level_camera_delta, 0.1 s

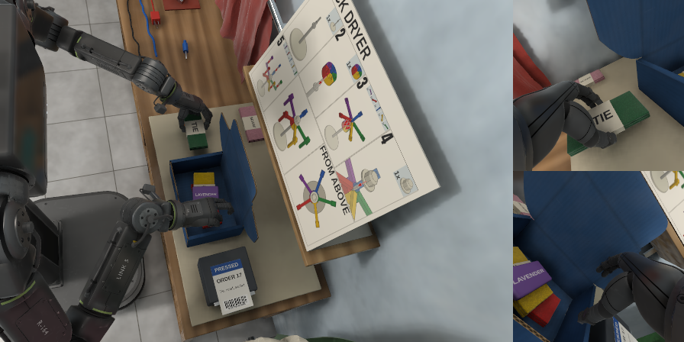R 66 923 296, 42 91 2, 85 -41 33, 70, tips 13 -2 104, 20 81 105, 5 81 105, -8 34 55, -18 33 50. L 8 994 581, 14 94 -32, -96 5 -27, 48, tips 14 -8 104, 20 -68 106, 5 -69 105, -9 -35 47, -18 -35 43. Base. Camera 1056, 17 90 41, 98 -18 0

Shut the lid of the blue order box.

R500500500500500500501t500500500i500500500m500500500r500500500l500500500 L500526500500500500486t501484498i499510499m500506499r500500500l500500500 B500500500
